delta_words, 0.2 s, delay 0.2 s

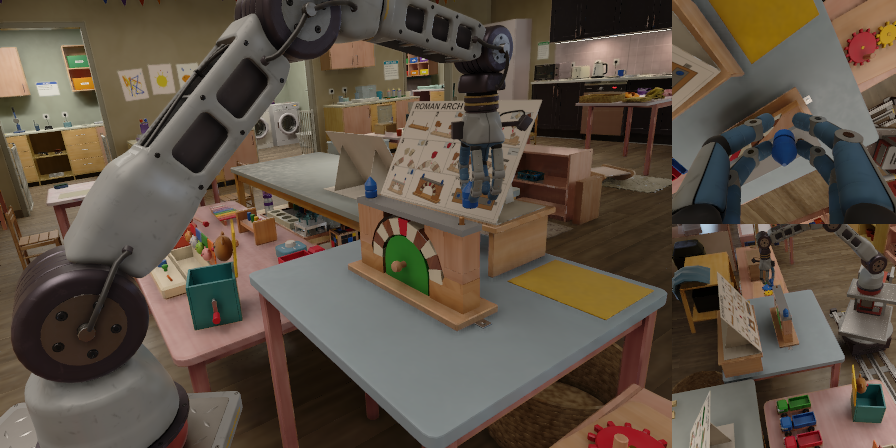R 257 226 816, 0 100 0, 1 0 -100, 19, tips 19 -18 147, 18 17 147, -18 20 147, -18 -21 148. Base. Camera 472, -3 31 95, 100 9 0

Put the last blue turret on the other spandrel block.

R left 23 near 26 tipaway 0 open 1t500500500i500500500m500491497r500510497 B500500500
